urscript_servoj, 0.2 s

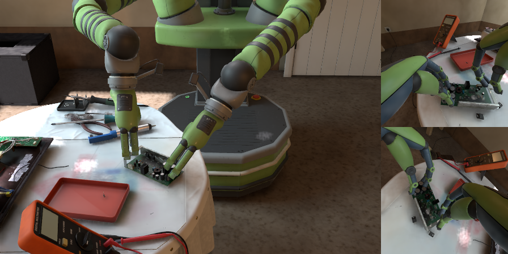R joints 32 86 79 65 -111 74 27, 800 -235 56, -25 -8 -97, 96 9 -25, 14, tips 15 28 147, 23 54 144, 6 58 146. L joints 2 88 44 44 -59 27 29, 842 -127 37, -11 -49 -87, -98 21 0, 27, tips 16 -19 147, 24 -58 144, 7 -65 142. Torso joints 279. Camera 1600 -34 604, -85 -6 -52, -6 100 -2
servoj([0.5571, 1.4967, 1.3829, 1.1318, -1.9414, 1.2931, 0.4765]) # right
rq_move(226) # right
set_thumb([0.015, 0.028, 0.147]) # right
set_index([0.023, 0.054, 0.144]) # right
set_middle([0.006, 0.058, 0.146]) # right
servoj([0.0282, 1.5359, 0.7645, 0.7758, -1.0299, 0.4798, 0.5143]) # left
rq_move(196) # left
set_thumb([0.016, -0.019, 0.147]) # left
set_index([0.024, -0.058, 0.144]) # left
set_middle([0.007, -0.065, 0.142]) # left
set_torso([0.279])

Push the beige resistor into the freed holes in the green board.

servoj([0.5563, 1.4940, 1.3841, 1.1319, -1.9384, 1.2952, 0.4760]) # right
rq_move(229) # right
set_middle([0.006, 0.055, 0.144]) # right
servoj([0.0293, 1.5437, 0.7627, 0.7740, -1.0317, 0.4749, 0.5119]) # left
rq_move(229) # left
set_thumb([0.018, -0.046, 0.146]) # left
set_index([0.020, -0.037, 0.135]) # left
set_middle([0.007, -0.060, 0.140]) # left
